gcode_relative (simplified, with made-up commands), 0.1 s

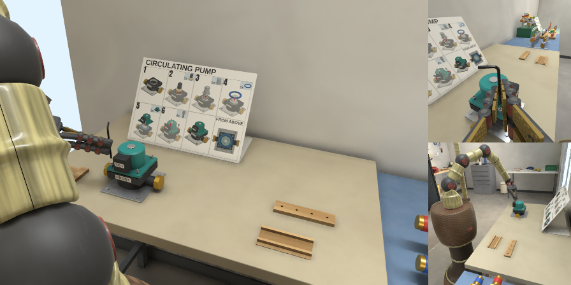R 419 429 146, 68 -65 -35, -69 -73 0, 5. Base. Camera -78 -266 618, 72 49 -49, 58 -81 4

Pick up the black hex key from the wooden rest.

G91 G1 X-0.3 Y-0.3 Z-3.0 A0.0 B0.0 C0.0 S0.1
